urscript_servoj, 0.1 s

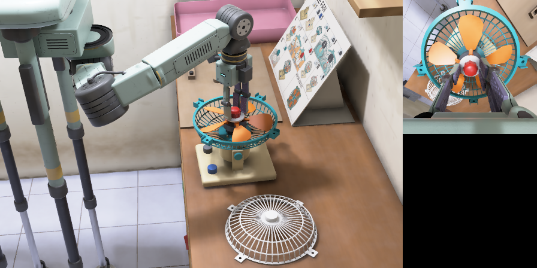R joints 80 106 -68 112 -66 103 -101, 612 -148 190, 0 0 -100, 67 75 0, 39. Torso joints 609. Base. Camera 578 -1473 1084, -3 81 -59, 100 2 -3
servoj([1.4049, 1.8584, -1.1943, 1.9467, -1.1543, 1.7955, -1.7667])
rq_move(171)
set_torso([0.609])
set_base([0.000, 0.000, 0.0000])

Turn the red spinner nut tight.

servoj([1.3986, 1.8506, -1.1939, 1.9437, -1.1611, 1.8015, -2.2531])
